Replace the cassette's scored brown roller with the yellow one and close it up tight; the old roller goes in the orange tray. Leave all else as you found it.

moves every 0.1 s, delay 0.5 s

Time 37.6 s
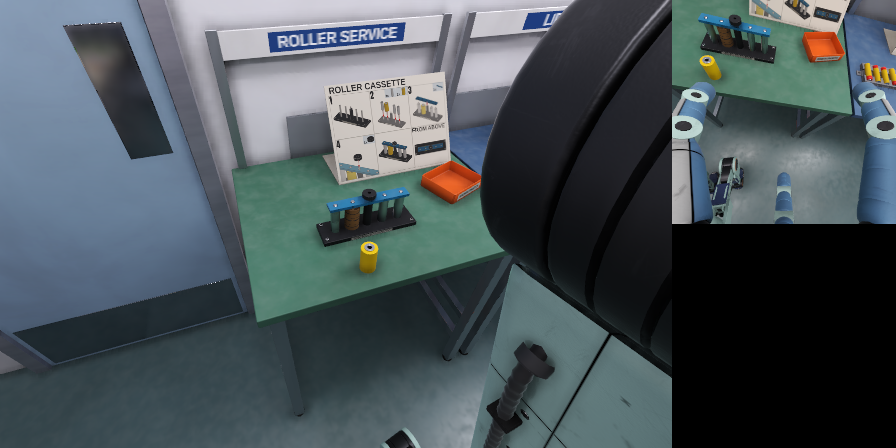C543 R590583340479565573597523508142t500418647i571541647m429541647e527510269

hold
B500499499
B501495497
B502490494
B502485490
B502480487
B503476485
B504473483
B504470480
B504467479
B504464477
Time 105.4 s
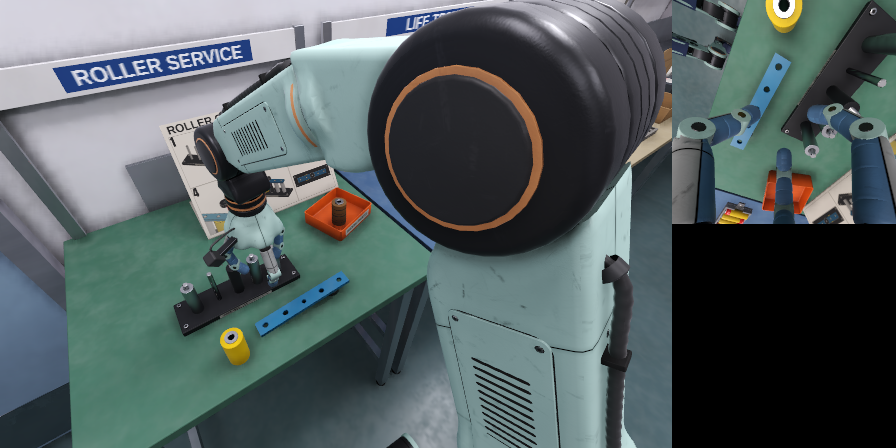C543 R463614342500600500445500584056t500464647i531518647m469518647e521516288

R495515492
R499508499
R500503500
hold
hold
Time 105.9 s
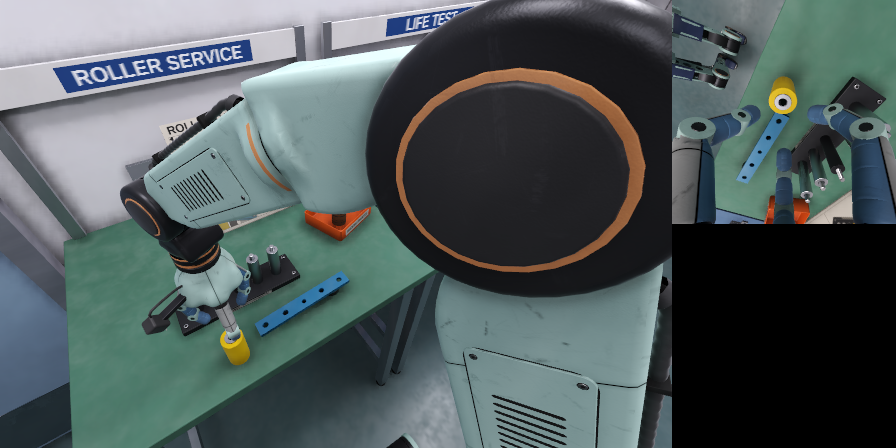C543 R453619322500600500445500584056t500464647i531518647m469518647e519515284

R501507500t500502500i499499500m501499500
R502516499t500505499i494497499m505497499
R501521499t500501500i499500500m501500500
R500521500m501500500
R500518500t500499500i501501500
R500513500
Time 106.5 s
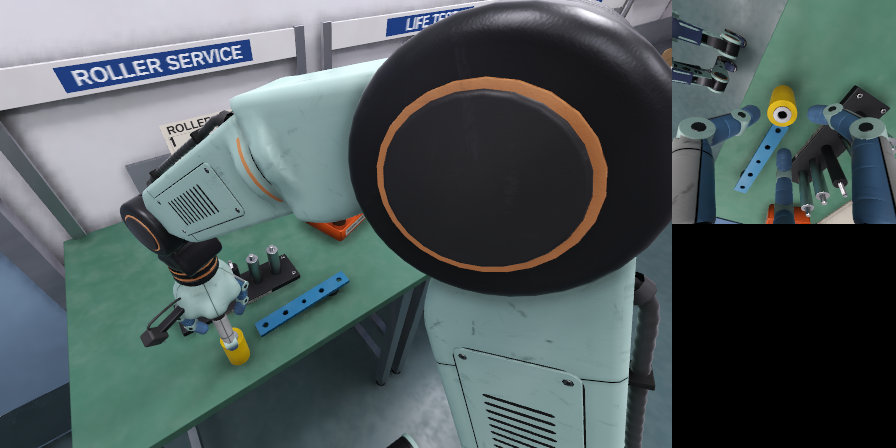C543 R453622321500600500445500584056t500464647i531518647m469518647e517516284

R501507500
hold
hold
hold
Rt500505500i496497500m504498500
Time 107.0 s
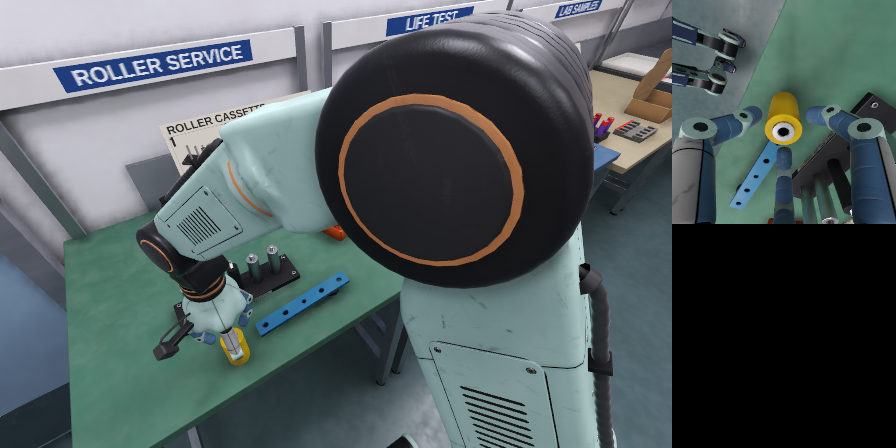C543 R453631321500600499445501584052t500466647i529517647m471517646e514518287

hold
Rt500505500m504497500
Rt500505500i496498500m503497500
Rt500505500i496498500m503498500
Rt500505500i496498500m504498500
Rt500499500i496498500m500501500
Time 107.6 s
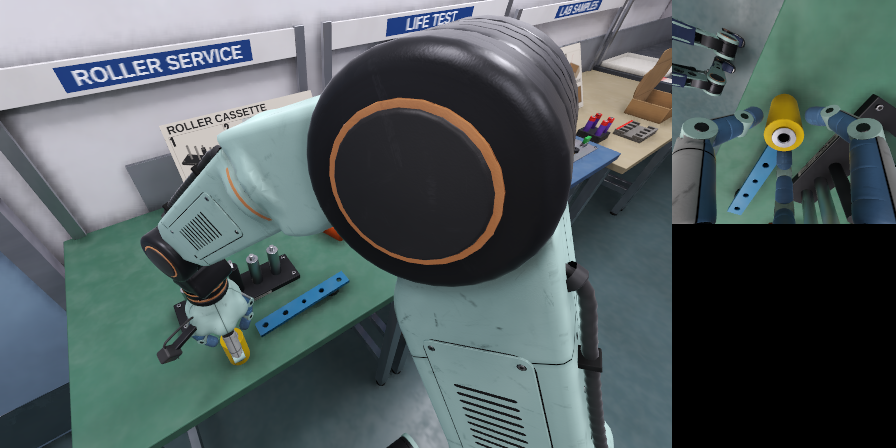C543 R453633321500600499445500584045t500470647i527515646m473516646e513518287

Rt500503499i497498499m503498499
Rt500508497i492495496m509495496
Rt500510496i490494495m511493495
Rm510494496
hold
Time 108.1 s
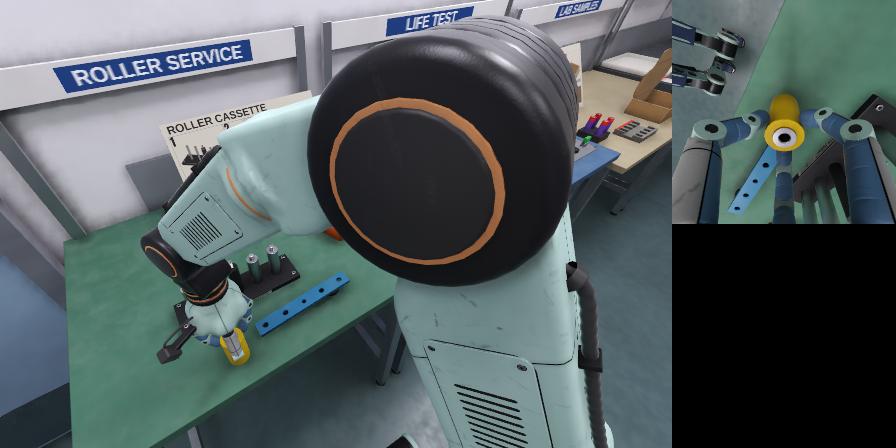C543 R453633321500600499445500583037t500475647i523513647m476514647e513518287

Rt500508497
Rm510494496
hold
R500495500
R500487500
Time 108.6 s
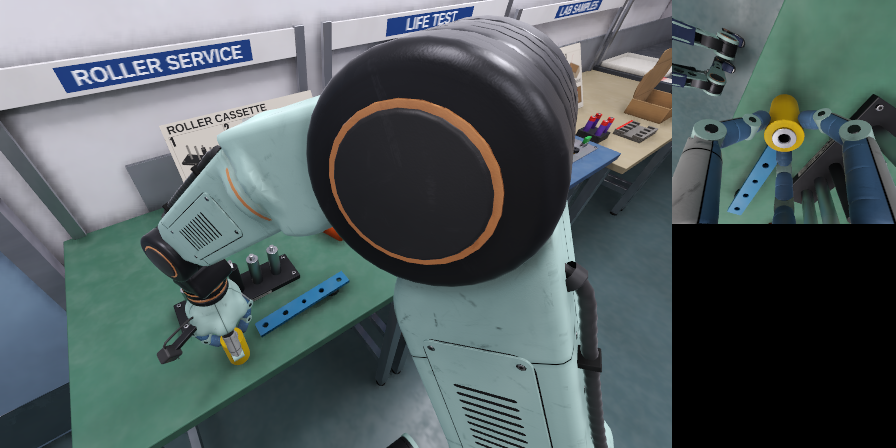C543 R453633321500600499445500584034t500476646i521513646m477513646e513518287

R500475500
R500461500
R499452501t500509497i490493496m511493496
R498449503t500510496i488492495m513492495
R493455511t500512496i487491494m514491494
R486464524
R480476535t500512495
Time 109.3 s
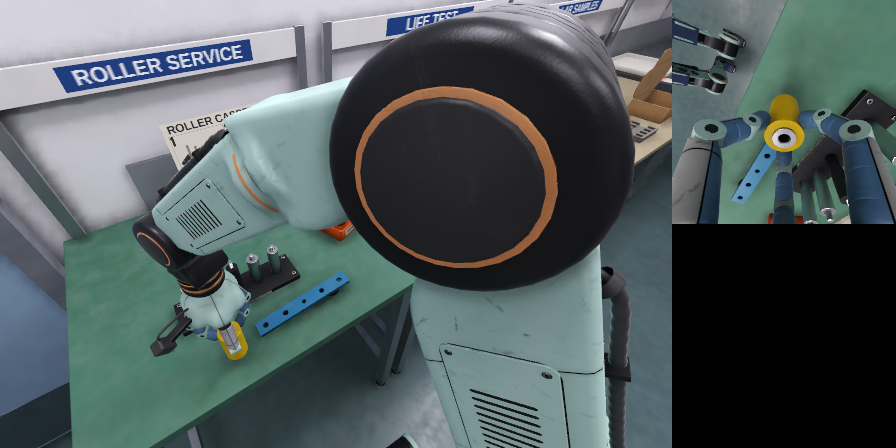C543 R453625321500600500445500583034t500476646i521513646m477513646e516517285

R477490541
R476497543
R476500542
R480504534
R486509524
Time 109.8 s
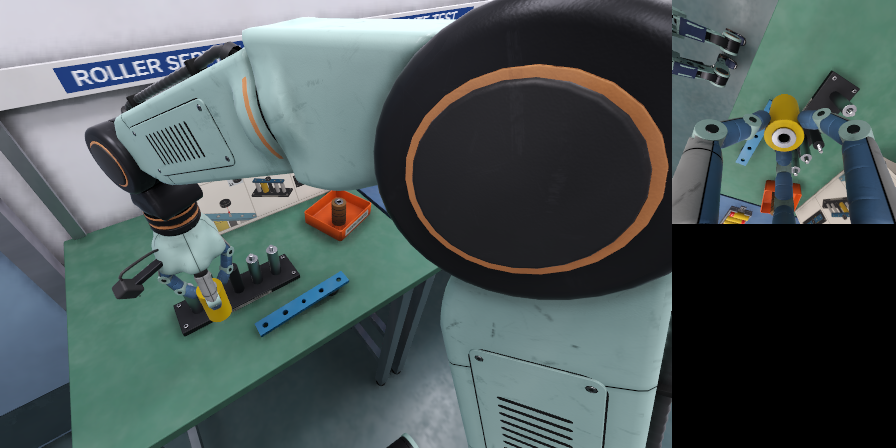C543 R449602328500600499445500583034t500476647i521512646m477513646e520515283

R493512514
R497512505
R499509501
hold
hold
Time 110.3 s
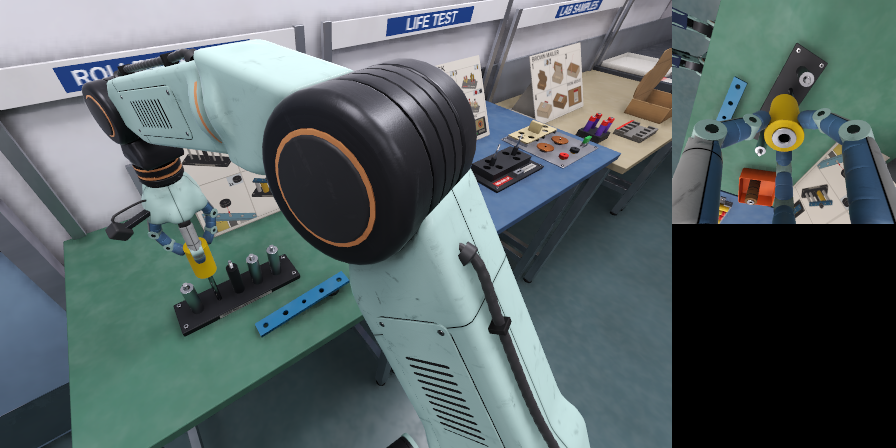C543 R437601349500600499445501583034t500476646i521512646m477513646e506525296

hold
R501501500
R501502500
R501503500
R500504500
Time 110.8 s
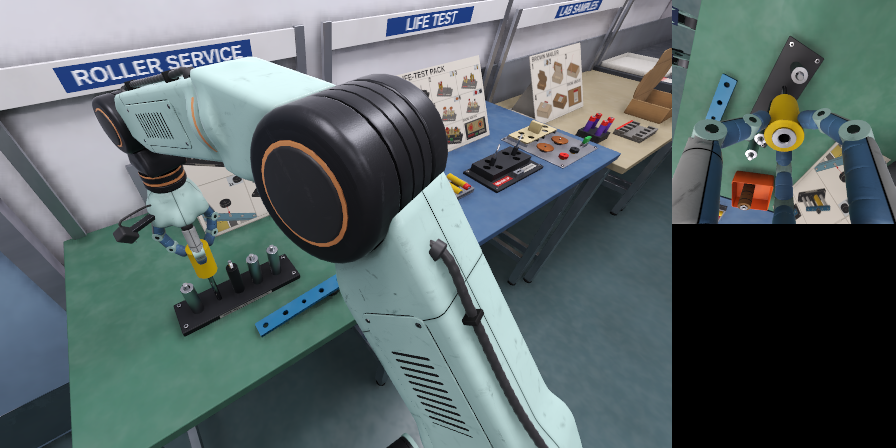C543 R436606351500600499445501583034t500476646i521512646m477513646e503528299

R500505500
R500504500
R500503500
R500503500
R500503500
hold
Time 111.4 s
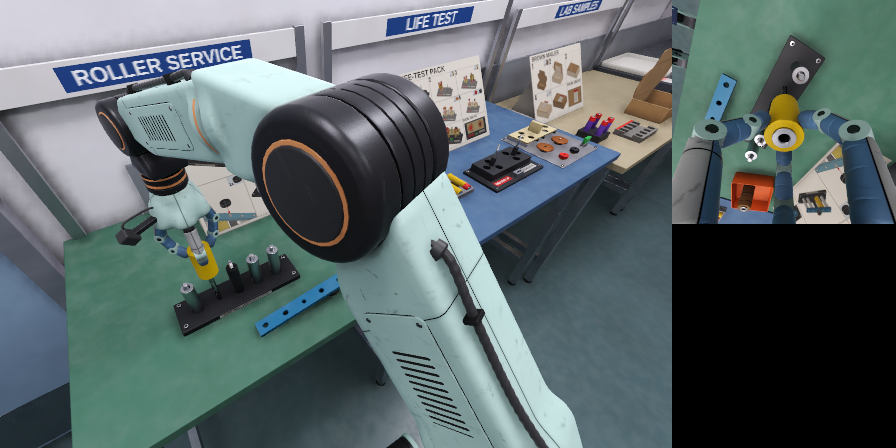C543 R436608352500600499445501583034t500476646i521512646m477513646e503529299

hold
hold
R500509500
R500519500
R500529500
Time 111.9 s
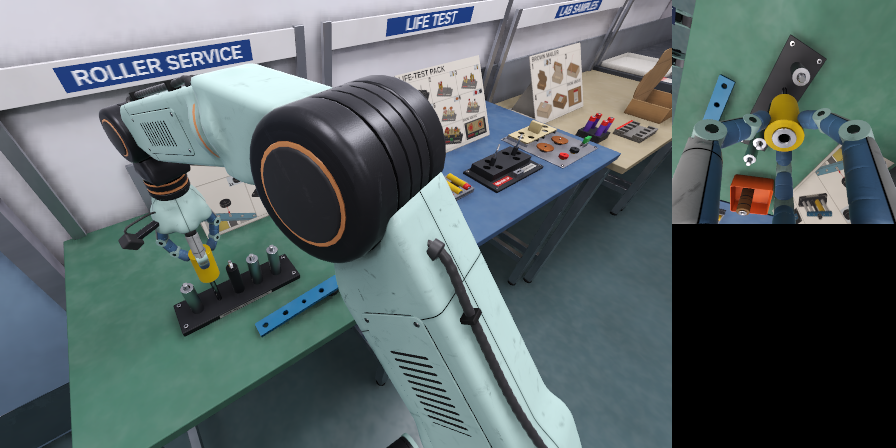C543 R436610352500600499445500583034t500476646i521512646m477513646e502529299

R500534500
R501530500
R501523500
R500517500
R500511500t500509497i490493496m510493496
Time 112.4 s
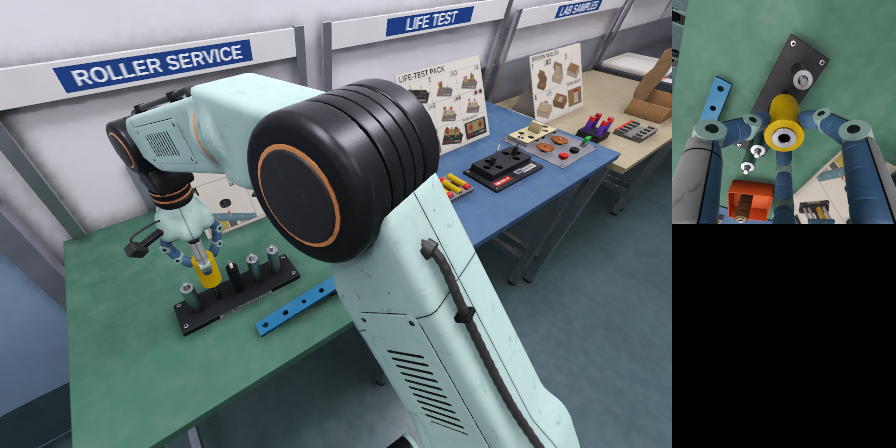C543 R436617352500600499445501583034t500476646i521512646m477513646e501530300

R500505500t500503499i497498499m504497499
Rt500499500i501501500m499501500
Rt500497500i503502500m497502500
Rt500495500i504502500m496502500
Rt500491500i507504500m493504500
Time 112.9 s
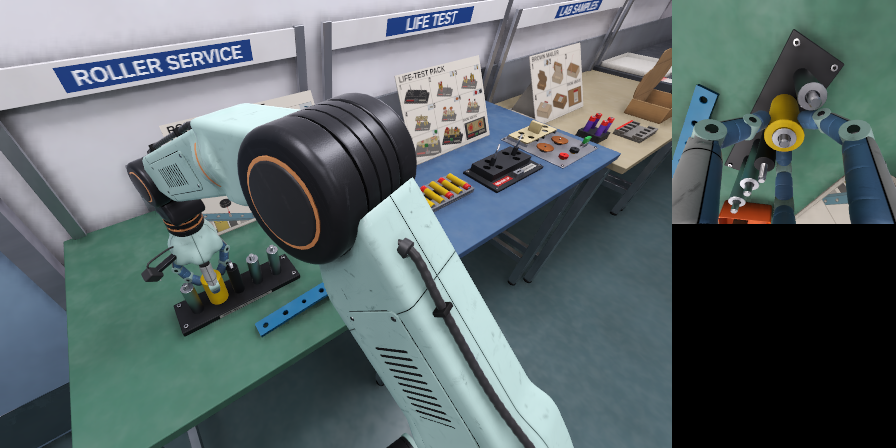C543 R436629351500600499445501583034t500476646i521512646m478513646e499533302

Rt500494500i505503500m496502500
hold
hold
hold
R500491500500500499500
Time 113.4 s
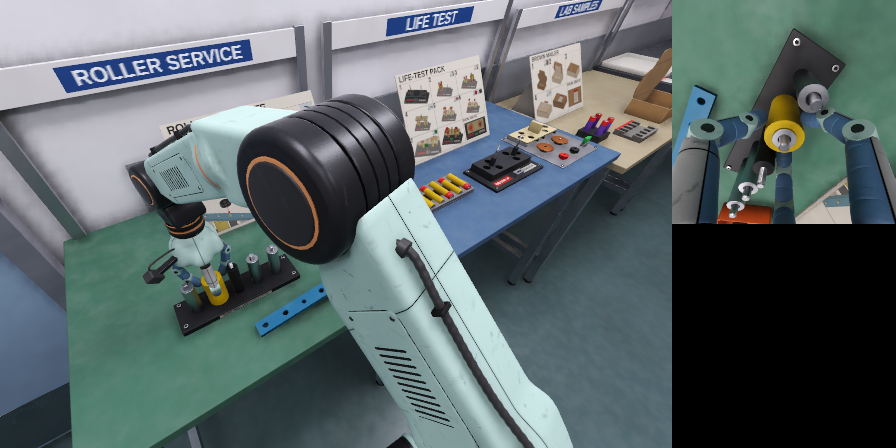C543 R436630351500600500445500583043t500471647i525515646m474515646e499533302

R501480500t500494500i506503500m495503500
R504468500501500499500t500489500i510506500m490506500
R511461500502500498500t500490500i509505500
R527472501502500497500
R544490501502500497500
R552498502
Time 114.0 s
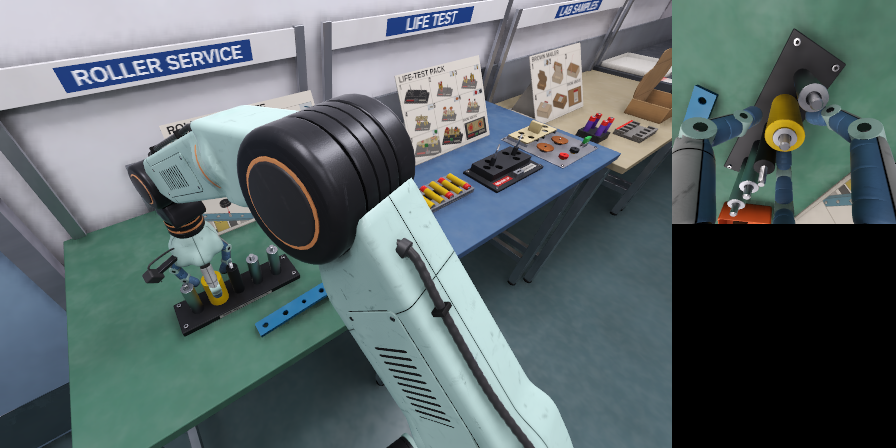C543 R436628351501600499445501583051t500466647i529517646m471517646e499533302

R553499501501500498500
R552501501501500497500
R551504501502500496500
R544516502
R534530501501500498500
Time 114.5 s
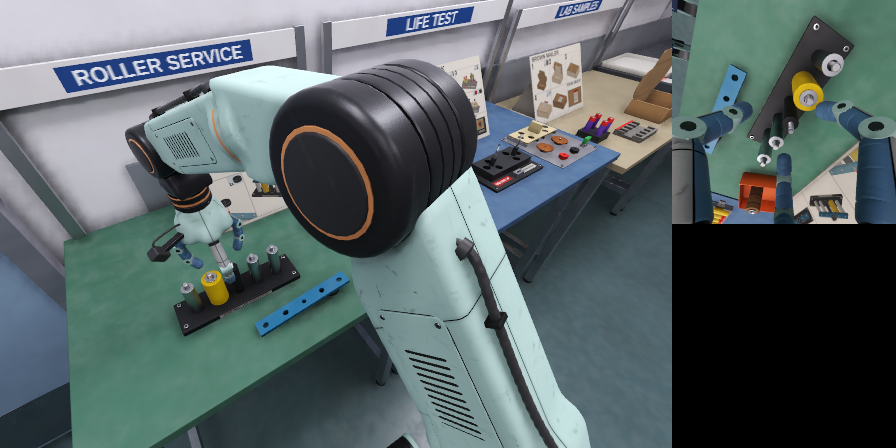C543 R451615352504600503445500583074t500455647i539522646m461522646e511522295

R518538501
R507539500
R501530499
R500519499
R500508500
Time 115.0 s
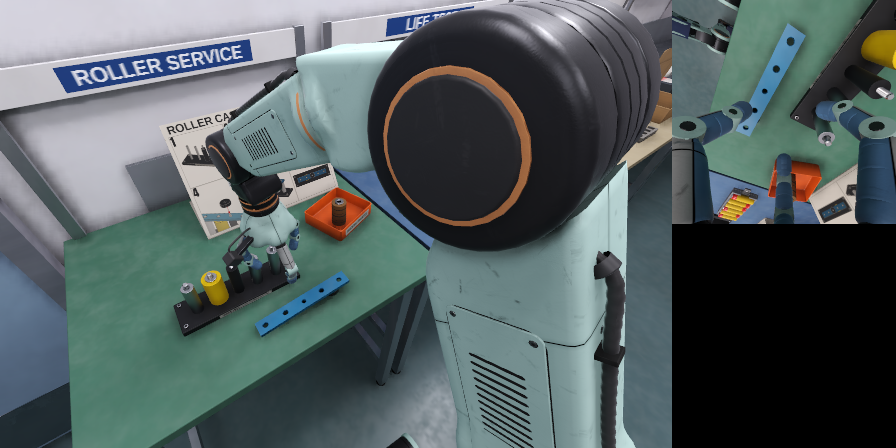C543 R475618353507600505445500584074t500455647i539522646m461523646e521517291

hold
hold
hold
R500507500
R499514500
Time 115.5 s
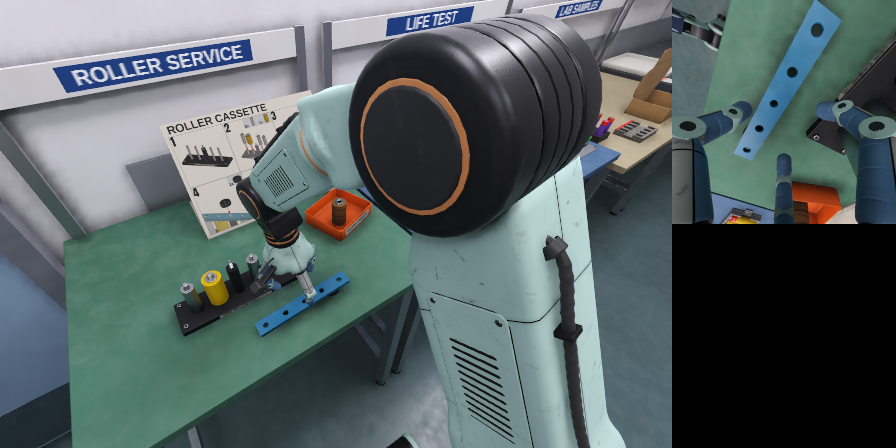C543 R480635353509599506445500583074t500455647i539522646m461523646e518520295

R499517500
R500517500
R500515499
R500510500
R500505500
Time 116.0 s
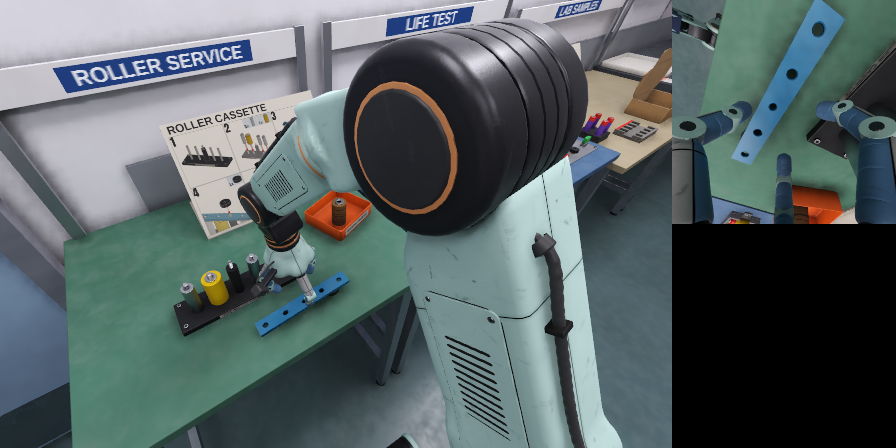C543 R480637353509599506445500583074t500455647i539522646m461523646e517520296

hold
hold
hold
Rt500505500i496498500m504498500
hold
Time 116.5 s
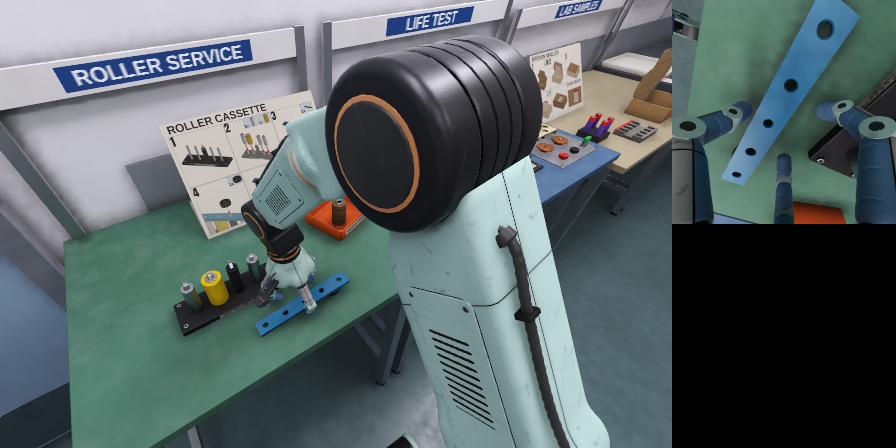C543 R480645353509599506445500583074t500455647i539522646m461523646e515523300

Rt500505500i496498500m504498500
Rt500505500i496498500m504497500
Rt500499500i496498500m504498500
Rt500498500i496497500m504498500
Ri496497500m504498500
Ri496497500m504498500
Ri496498500m504497500
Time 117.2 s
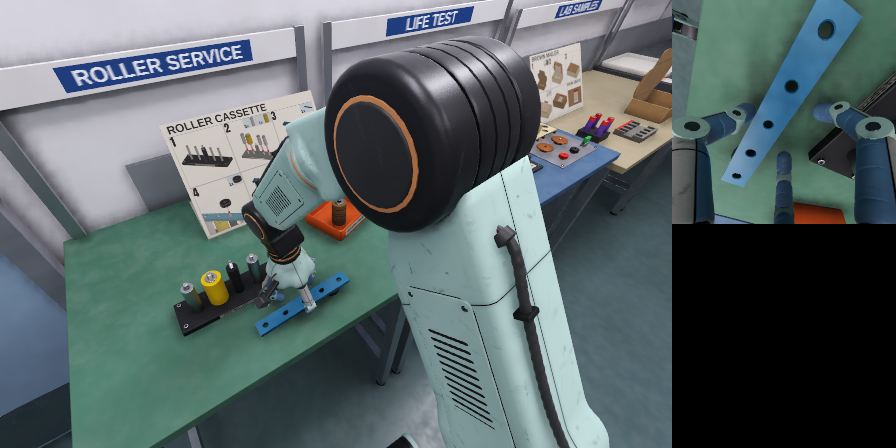C543 R480645353509599506445500583066t500459647i536521646m464521646e515523300

Ri496498500m504498500
Ri496498500m504498500
Ri496498500m504498500
Ri496498500m504498500
Ri496498500m504497500
